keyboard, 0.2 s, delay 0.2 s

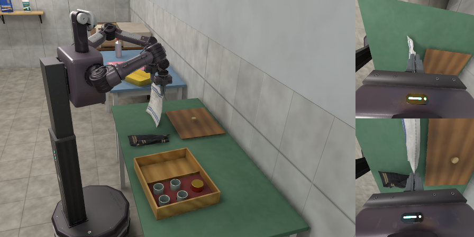R -63 784 1770, 0 100 0, 93 0 36, 2. L -144 784 1980, 0 100 0, 94 0 35, 2. Base. Camera 1027, 2 48 88, 100 -5 0

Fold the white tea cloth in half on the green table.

R> a13 f6 s5 x2 L> a13 f5 s5 x2
